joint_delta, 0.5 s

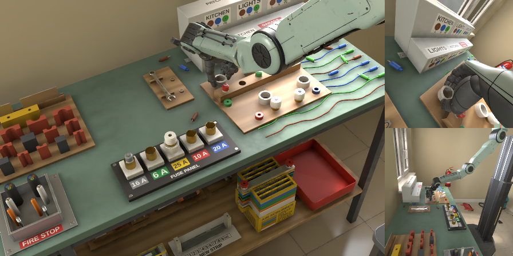R joints -8 34 39 -39 -69 92, 706 -30 43, 0 0 -100, 33 -94 0, 37, tips 19 28 149, 31 84 150, 8 84 150, -13 49 75. Torso joints 832. Base. Camera -283 536 975, 64 -29 -71, -47 -88 -6

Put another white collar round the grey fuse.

R500470613516434445485t501510498i499494499m500494498r500501495
